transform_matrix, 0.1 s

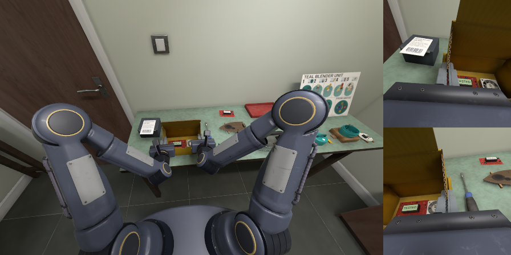R 477 -92 106, 91 -1 -42, -1 -100 -1, 2. L 475 100 105, 95 2 -30, 3 -100 1, 2. Base. Camera 52 -7 645, 68 -6 -73, -9 -100 0
right matrix: 0.416 -0.014 0.909 0.477 -0.017 -1.000 -0.007 -0.092 0.909 -0.013 -0.416 0.106; gripper: 0.002
left matrix: 0.300 0.030 0.954 0.475 0.023 -0.999 0.024 0.100 0.954 0.015 -0.300 0.105; gripper: 0.002
base: 0.000 0.000 0.000

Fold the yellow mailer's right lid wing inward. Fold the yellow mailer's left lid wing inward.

right matrix: 0.347 0.020 0.938 0.475 0.014 -1.000 0.016 -0.095 0.938 0.008 -0.347 0.098; gripper: 0.000
left matrix: 0.231 -0.004 0.973 0.473 -0.014 -1.000 -0.001 0.103 0.973 -0.014 -0.231 0.097; gripper: 0.000
